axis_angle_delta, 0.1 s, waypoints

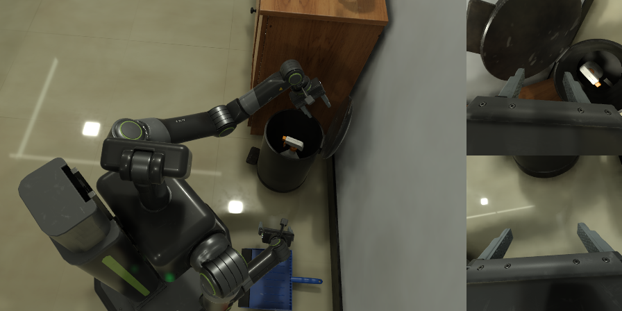R 430 -165 137, 47 45 -76, 65 -75 -4, 110. L 726 1 545, 38 -47 -80, -76 33 -56, 65. Camera -46 -358 1649, 33 33 -89, 76 -65 4

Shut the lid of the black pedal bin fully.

right position: 0.0 0.0 0.0; rotation: -0.57 -0.82 -0.05 0.1
left position: 0.8 -1.9 5.4; rotation: 0.22 -0.58 -0.78 16.4; gripper: 6.8
